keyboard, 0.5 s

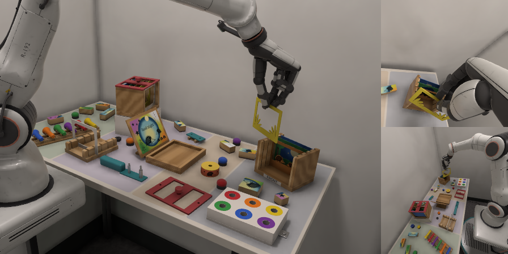R 242 314 961, 3 100 -1, 93 -2 37, 0, tips 21 58 176, 33 76 178, 8 76 177, -15 60 80, -31 59 72. Base. Camera 581, 2 39 92, 100 -5 0

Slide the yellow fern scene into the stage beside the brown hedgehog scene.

> d66 f26 w18 q15
